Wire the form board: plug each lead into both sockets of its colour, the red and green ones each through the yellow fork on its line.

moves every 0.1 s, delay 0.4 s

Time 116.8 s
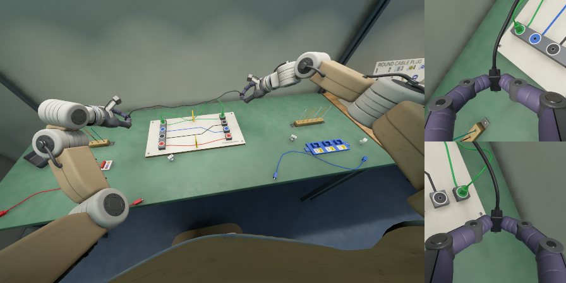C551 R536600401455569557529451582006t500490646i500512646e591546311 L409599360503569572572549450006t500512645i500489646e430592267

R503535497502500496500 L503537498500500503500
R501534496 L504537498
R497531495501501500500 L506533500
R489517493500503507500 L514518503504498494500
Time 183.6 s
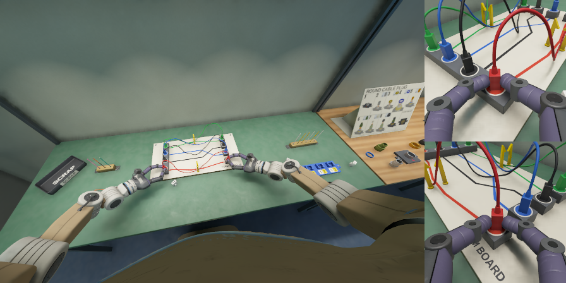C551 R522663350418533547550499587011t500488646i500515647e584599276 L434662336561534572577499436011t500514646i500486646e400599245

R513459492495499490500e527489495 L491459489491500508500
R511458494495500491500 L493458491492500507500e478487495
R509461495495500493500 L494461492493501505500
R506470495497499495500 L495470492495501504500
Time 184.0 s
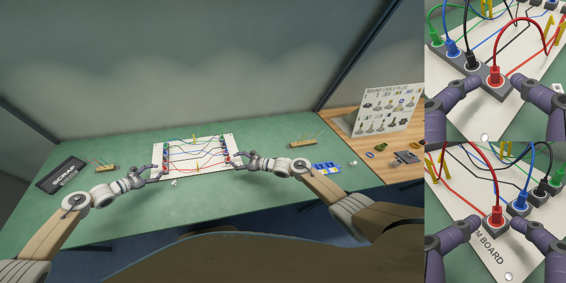C551 R528655347425549544550499586034t500475646i500525647e596599265 L430654331556549567577499436034t500526646i500476646e393599232

R505479496498499496500 L497479494497501503500
R503488497 L499488497498500501500
hold
R499499499500500500500
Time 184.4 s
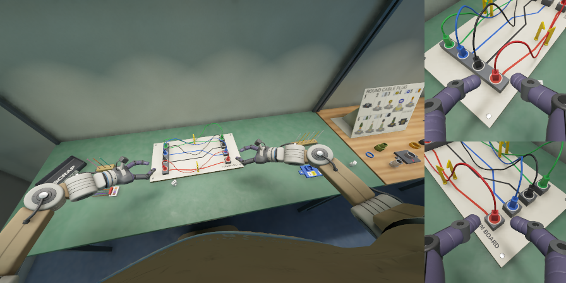C551 R532640344432561541551499586033t500475646i500525647e603595266 L426639327551561561577499436033t500525646i500476646e386595230

R499499499 L500499499
hold
hold
hold
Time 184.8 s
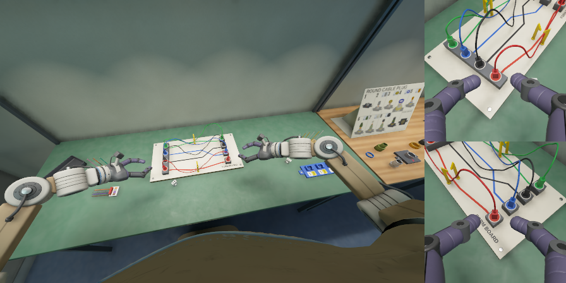C551 R534635343434564539550499586033t500475646i500525647e606593268 L425634326549564559577499436033t500525646i500476646e383593231

R500499500 L501498499
hold
L501498500
hold
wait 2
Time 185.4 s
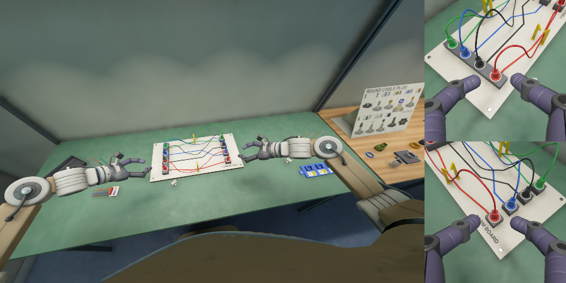C551 R533635344434564539550499586033t500475646i500525647e606593268 L425634326550564559577499436033t500525646i500476646e383593231

hold
hold
hold
hold
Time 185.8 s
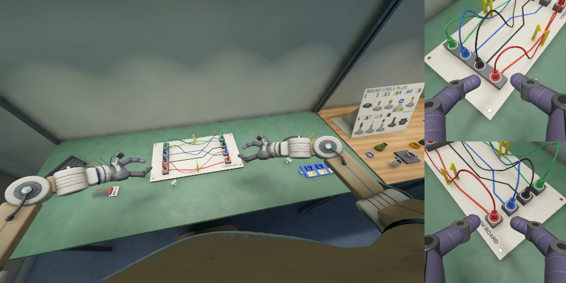C551 R533635344434564539550499586033t500475646i500525647e606593268 L425634326550564559577499436033t500525646i500476646e383593231

hold
hold
hold
hold
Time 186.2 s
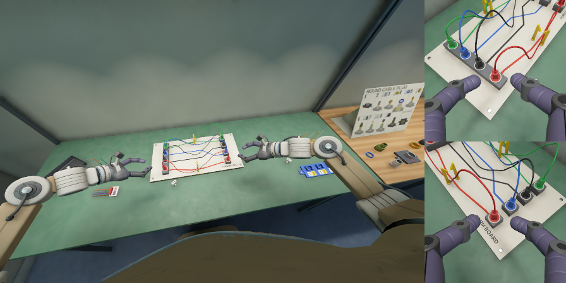C551 R533635344434564539550499586033t500475646i500525647e606593268 L425634326550564559577499436033t500525646i500476646e383593231

hold
hold
hold
hold
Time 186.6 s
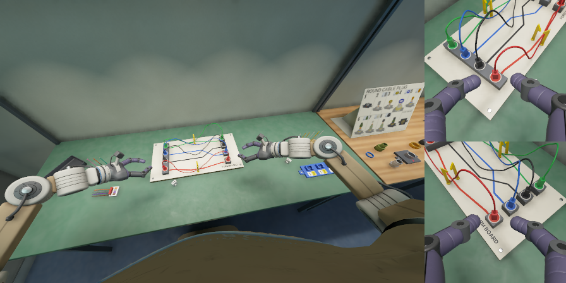C551 R533635344434564539550499586033t500475646i500525647e606593268 L425634326550564559577499436033t500525646i500476646e383593231

done
